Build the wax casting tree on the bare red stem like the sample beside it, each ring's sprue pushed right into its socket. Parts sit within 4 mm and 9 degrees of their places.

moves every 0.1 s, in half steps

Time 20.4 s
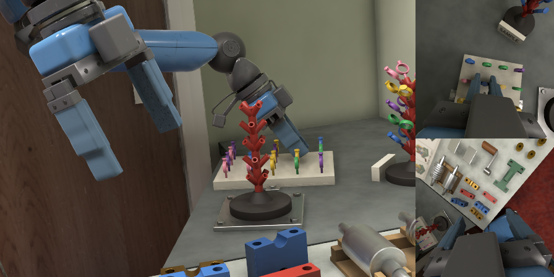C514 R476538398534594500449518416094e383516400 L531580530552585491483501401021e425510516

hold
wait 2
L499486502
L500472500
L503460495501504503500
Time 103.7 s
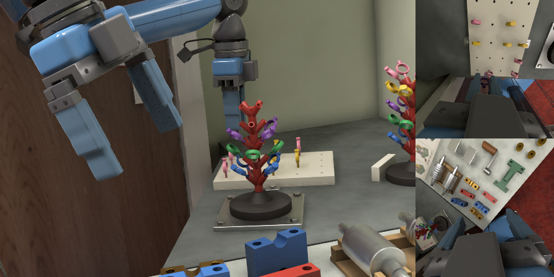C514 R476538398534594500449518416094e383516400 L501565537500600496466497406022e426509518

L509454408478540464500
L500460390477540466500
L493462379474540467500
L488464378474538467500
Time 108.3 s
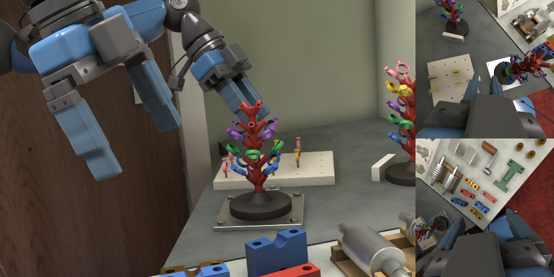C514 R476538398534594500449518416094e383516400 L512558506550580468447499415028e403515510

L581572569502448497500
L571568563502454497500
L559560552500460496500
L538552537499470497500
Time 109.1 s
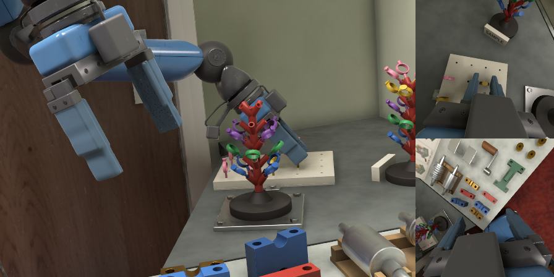C514 R476538398534594500449518416094e383516400 L529580520561579489483500402028e418512513

L498502499
hold
L500500500
L500500500500498500493
hold
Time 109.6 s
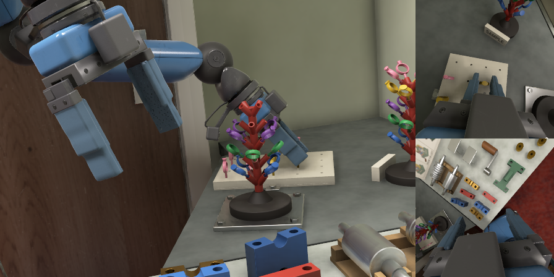C514 R476538398534594500449518416094e383516400 L529580520561579490483500401028e418512513

hold
hold
hold
hold
L500486500
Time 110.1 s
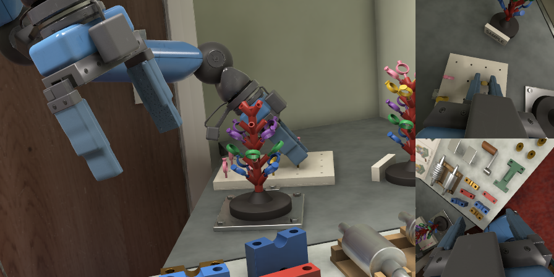C514 R476538398534594500449518416094e383516400 L529579520561579490483500401022e417512513

L499472497
L500456488501502506500
L504442476501502513500
L506434454504500524500
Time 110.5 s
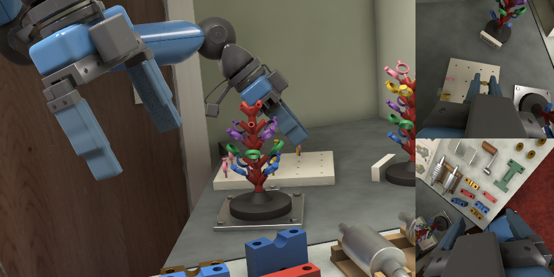C514 R476538398534594500449518416094e383516400 L529569517555583490483500402022e417512512

L507432431506502535500
L508430410506502542500
L506428399506500547500
L495432394508500550500
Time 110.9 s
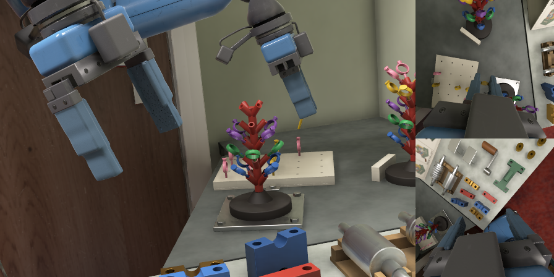C514 R476538398534594500449518416094e383516400 L530553497526596494482499402022e433506506

L484436396510500551500
L472450411508500546500
L466466428506500539500
L463486450505500529500
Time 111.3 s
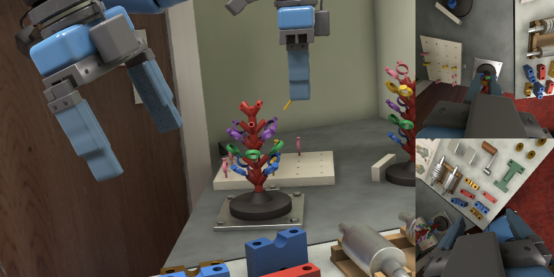C514 R476538398534594500449518416094e383516400 L524544479495600501483500401022e449495496

L466502471504500519500
L472512489501500510500
L482512498
L490508501
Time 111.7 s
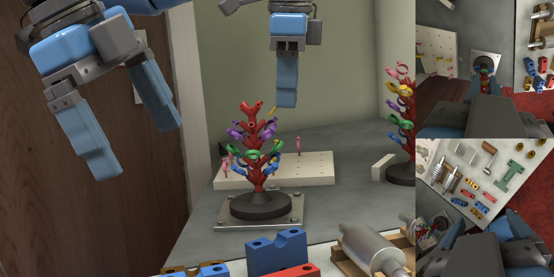C514 R476538398534594500449518416094e383516400 L519546476488599502483500401022e449495494

hold
hold
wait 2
L499502502
L496504502
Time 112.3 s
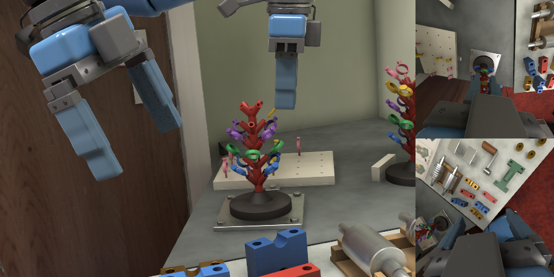C514 R476538398534594500449518416094e383516400 L519546476488599502483500401022e448495494

L492506502
L492508502
L490510501
L490510501
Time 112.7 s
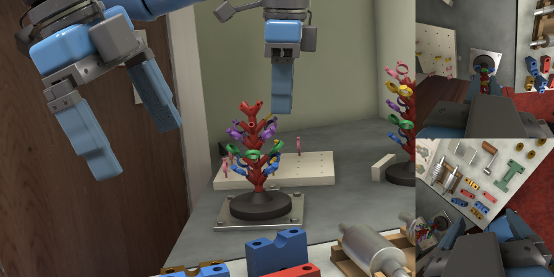C514 R476538398534594500449518416094e383516400 L517548477488599502483500401022e446497495

L492510502
L494508501
hold
hold
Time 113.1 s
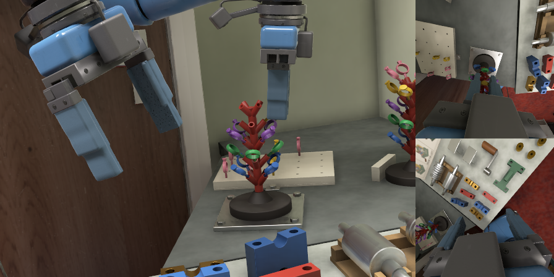C514 R476538398534594500449518416094e383516400 L516550477488599502483500401022e445498495

L500500500502500501506
hold
hold
hold
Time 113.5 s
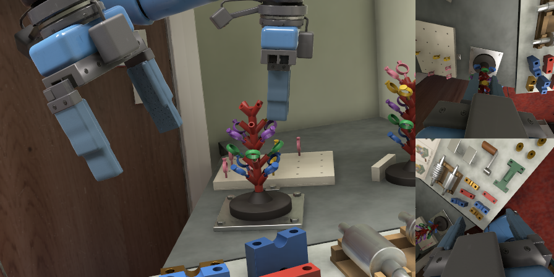C514 R476538398534594500449518416094e383516400 L516550477488599503483501401028e445497495

hold
hold
L508490498
L518480498498500499500
L531476496498498496500
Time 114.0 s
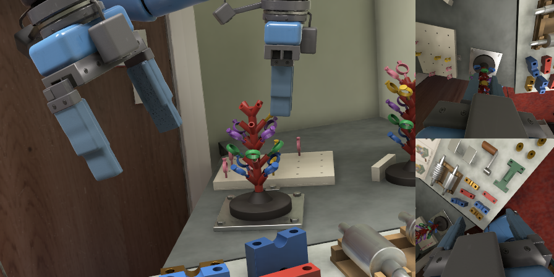C514 R476538398534594500449518416094e383516400 L518548476488599502483500401028e447496494

L538480501497498491500
L538494515495498482500
L532512532492498476500
L517532561491498473500
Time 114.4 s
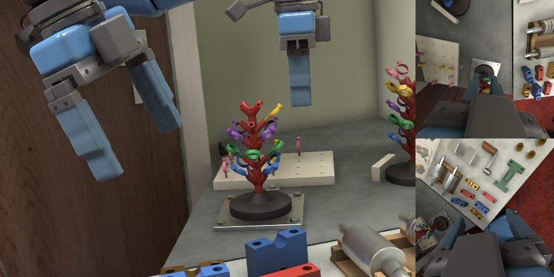C514 R476538398534594500449518416094e383516400 L526547480500600498484498401028e448496497

L506542587495498471500
L494548605497500472500
L485548614499502476500
L475552615502502475500
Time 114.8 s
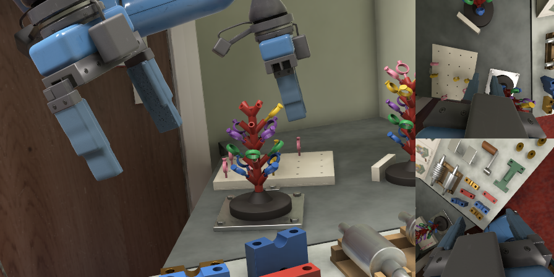C514 R476538399534594500449518416094e383516400 L525557502520598494484498401028e434506507

L471554607500502474500
L470560583499500473500
L473564556499500476500
L482564531499500483500
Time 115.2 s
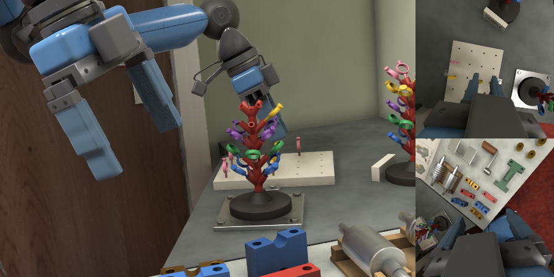C514 R476538398534594500449518416094e383516400 L519570521539592493483500401028e418512512

L492556512499500490500
L498542503
L498526499
L500512500
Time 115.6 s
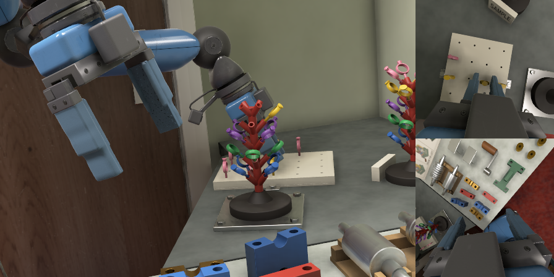C514 R476538398534594500449518416094e383516400 L518580522543590493483500401028e415513512

L498502499
L498498499
hold
L500500500498500499493
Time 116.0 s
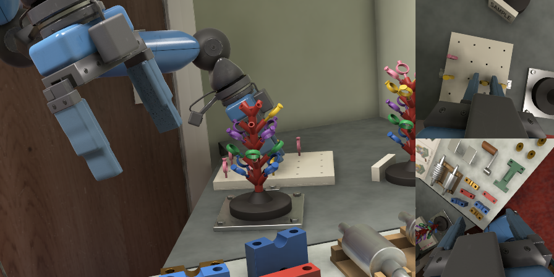C514 R476538398534594500449518416094e383516400 L518580522543590493483501401028e416513512

hold
L500500500
hold
hold
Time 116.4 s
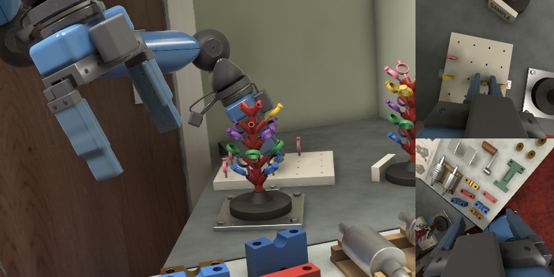C514 R476538398534594500449518416094e383516400 L518580522543590492483500401022e415513512

hold
L500486500
L500472500502500501500
L497452493502504504500
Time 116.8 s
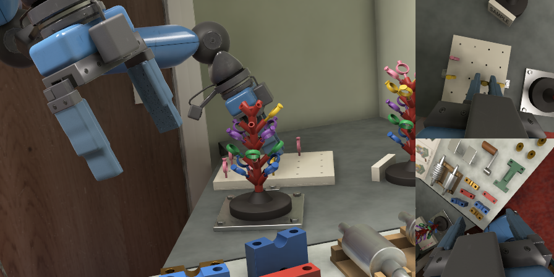C514 R476538398534594500449518416094e383516400 L518576522543590493483501402022e415513512

L494434484505512508500
L490422467511524512500
L485414450518536516500
L484410430524546518500
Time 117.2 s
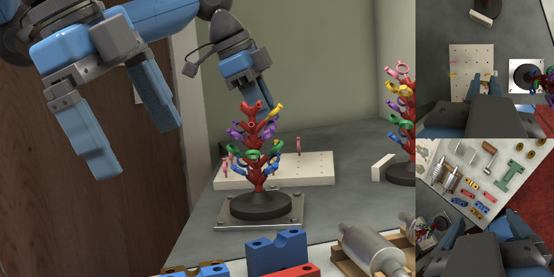C514 R476538398534594500449518416094e383516400 L515558514532594495462508408022e417513511

L485410416528550516500
L487414406528552511500
L486420400530554510500
L486432396530556510500
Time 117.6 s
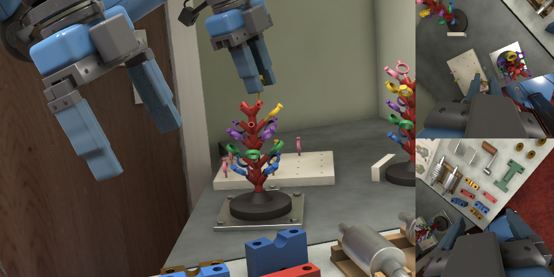C514 R476538398534594500449518416094e383516400 L512540493524597505428522434022e423511504

L487446394528556508500
L486464400528556508500
L485482409526556512500
L485502424526554519500
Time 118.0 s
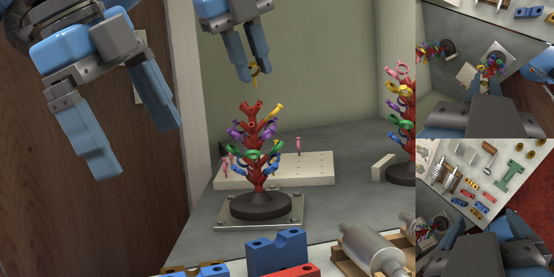C514 R476538398534594500449518416094e383516400 L509534472521596516406525475022e428507493

L484518440525552524500
L481532459525546528500
L482540476522540529500
L489538495516528523500
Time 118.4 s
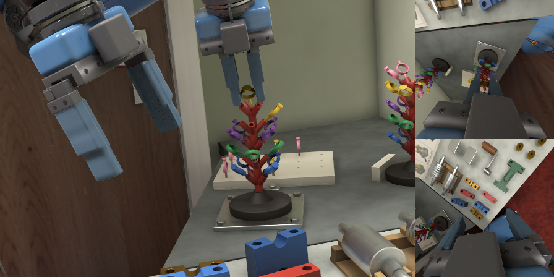C514 R476538398534594500449518416094e383516400 L505541464509595529401506511022e432504486

L493534510512518515500
L497524515506510509500
L499516513
L500508507
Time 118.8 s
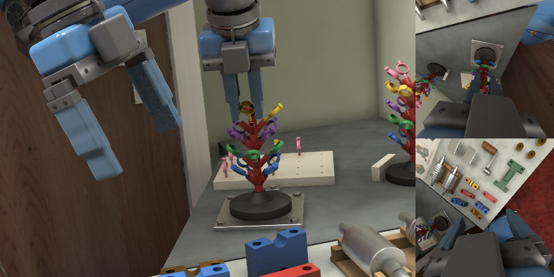C514 R476538398534594500449518416094e383516400 L504546467505594533402499517022e432503485

hold
hold
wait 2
L501502503
L501504506
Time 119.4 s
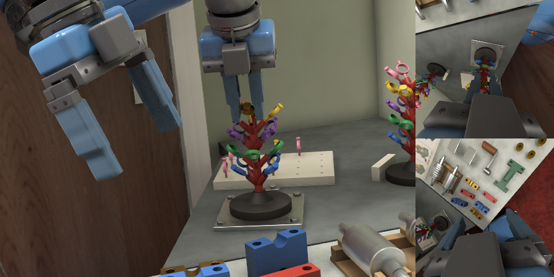C514 R476538398534594500449518416094e383516400 L505547467505594532401500517022e432504486

L500506507
L501508510
L501510510
L501512510
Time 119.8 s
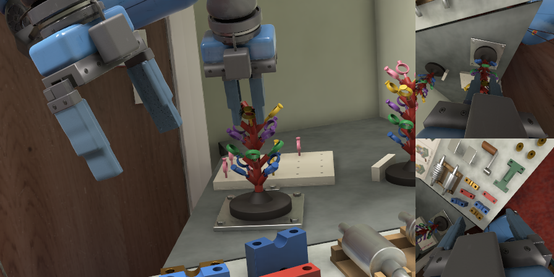C514 R476538398534594500449518416094e383516400 L505549469505594532401500517022e432504487

L502510508
L501508506
hold
L499502502
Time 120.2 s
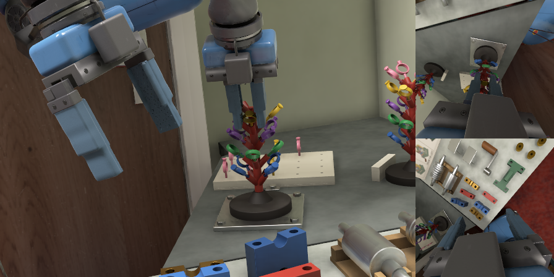C514 R476538398534594500449518416094e383516400 L505550470505594532401500517022e432504487

hold
hold
L499500502498500499506
hold
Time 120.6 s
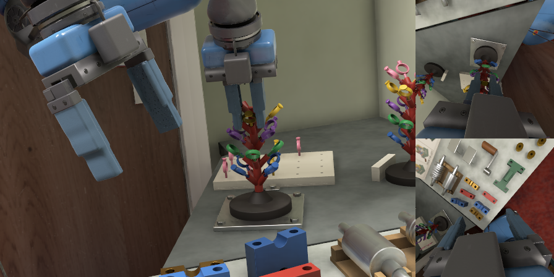C514 R476538398534594500449518416094e383516400 L505550470506595532401500517022e431505488

hold
hold
hold
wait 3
L501500498
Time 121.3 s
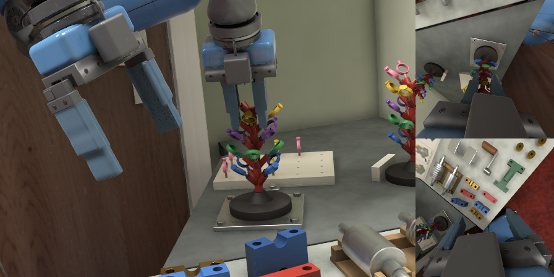C514 R476538398534594500449518416094e383516400 L505550470506595532401500517028e431505488

hold
hold
hold
L498490492
L496482483501498498500
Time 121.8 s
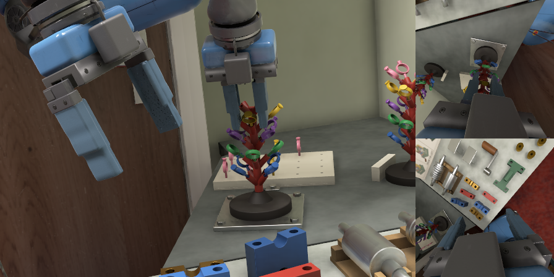C514 R476538398534594500449518416094e383516400 L505549469506595532401500517028e431504487

L498472484499494494500
L501464491496490488500
L506458509492482478500
L511458531488472471500
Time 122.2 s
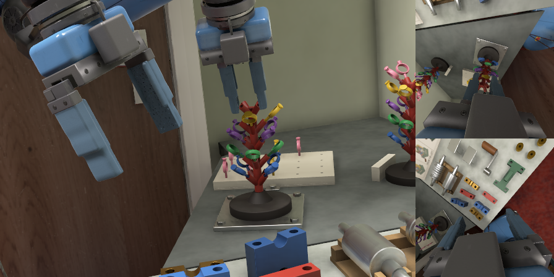C514 R476538398534594500449518416094e383516400 L506542468512595530401510509028e430505487

L515464555482460472500
L515476572482452476500
L517492585479448484500
L516508594476446489500
